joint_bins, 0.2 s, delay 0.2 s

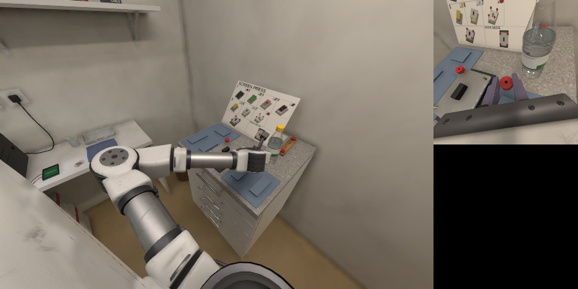R joints -80 100 95 134 144 61 -84, 761 111 105, 82 13 -55, 16 -99 0, 27. Torso joints 624. Base. Camera 245 40 556, 68 36 -64, 46 -89 0

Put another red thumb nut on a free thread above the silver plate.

120 128 132 121 126 112 139 44 127 128 128 128
